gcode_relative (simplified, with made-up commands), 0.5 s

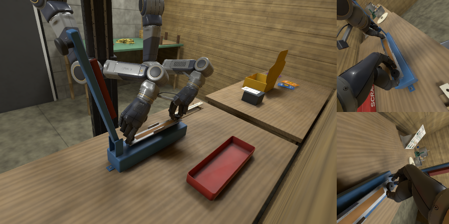R 492 -40 905, -22 -22 -95, 71 -71 0, 20, tips 15 22 124, 15 72 125, 6 43 74, -10 40 66, -21 39 60. L 426 202 904, 0 0 -100, -26 97 0, 34, tips 15 -22 124, 23 -71 125, 6 -71 125, -10 -40 66, -21 -39 59. Base. Camera 999 -230 1325, -72 48 -50, 50 86 10

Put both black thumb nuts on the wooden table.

T1 G91 G1 X0.0 Y0.0 Z0.0 A0.0 B0.0 C0.0 S12.7
T1 M100 (thumb) 0.2 3.9 0.0
T1 M100 (index) -0.3 -5.4 0.2
T2 G91 G1 X0.4 Y-0.4 Z-0.1 A0.0 B0.0 C0.0 S23.0
T2 M100 (thumb) 0.7 -6.5 0.0
T2 M100 (index) 0.0 6.1 0.0
T2 M100 (middle) 0.0 6.2 0.1
